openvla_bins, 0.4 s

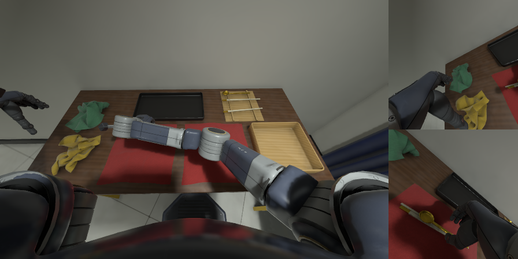R -254 7 668, -1 54 84, -4 -84 54, 32, tips 15 23 125, 21 70 125, 4 70 125, -13 71 121, -28 73 109. L -546 -42 453, 0 54 84, 29 80 -52, 96, tips 15 12 123, 21 -106 124, 4 -106 125, -13 -107 122, -28 -104 102. Base. Head 0 57. Camera 623, 0 -54 -84

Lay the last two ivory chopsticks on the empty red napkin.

130 123 120 128 128 128 99 128 127 128 128 129 128 128 129 128 128 129 128 128 129 128 128 128 128 128 128 128 255 128 128 128 128 128 128 128 128 128 128 128 128 128 128 128 128 128 128 128 128
